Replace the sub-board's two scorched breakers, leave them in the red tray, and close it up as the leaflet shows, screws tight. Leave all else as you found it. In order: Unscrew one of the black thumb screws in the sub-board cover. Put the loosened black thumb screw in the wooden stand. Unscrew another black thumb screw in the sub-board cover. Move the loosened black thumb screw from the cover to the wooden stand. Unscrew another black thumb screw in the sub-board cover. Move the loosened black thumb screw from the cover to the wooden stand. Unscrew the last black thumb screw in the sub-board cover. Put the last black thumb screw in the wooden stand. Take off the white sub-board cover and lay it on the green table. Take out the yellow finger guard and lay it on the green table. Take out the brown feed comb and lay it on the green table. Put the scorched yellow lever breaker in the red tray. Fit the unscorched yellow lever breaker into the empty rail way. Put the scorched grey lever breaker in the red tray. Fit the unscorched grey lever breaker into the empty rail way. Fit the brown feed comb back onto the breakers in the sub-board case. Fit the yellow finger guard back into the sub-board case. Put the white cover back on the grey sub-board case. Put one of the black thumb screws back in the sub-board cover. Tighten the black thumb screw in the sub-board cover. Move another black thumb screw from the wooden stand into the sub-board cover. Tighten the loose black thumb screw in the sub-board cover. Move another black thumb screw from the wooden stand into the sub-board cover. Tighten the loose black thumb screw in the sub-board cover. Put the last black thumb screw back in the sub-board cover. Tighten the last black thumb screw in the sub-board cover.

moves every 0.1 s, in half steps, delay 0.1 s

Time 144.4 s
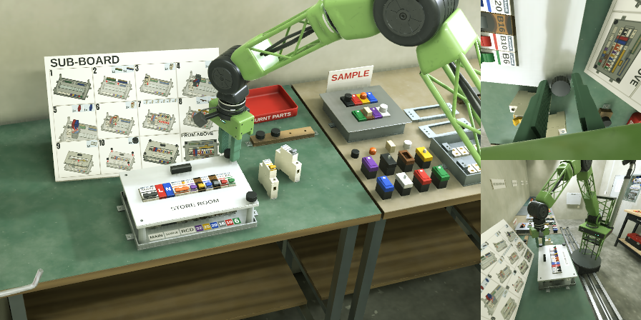C537 R507772604500600500447500585031e586640555

R500500500500578500500
R500500500500578500500
R500500500500580500500
R500500500500580500500
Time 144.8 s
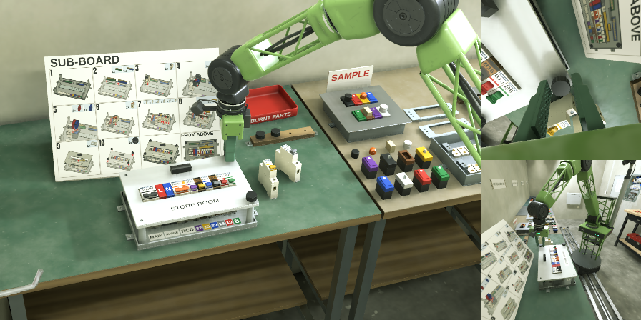C537 R507772604500600500498500600031e586640555

R500500500500578500500
R500500500500578500500
R500500500500578500500
R500500500500580500500
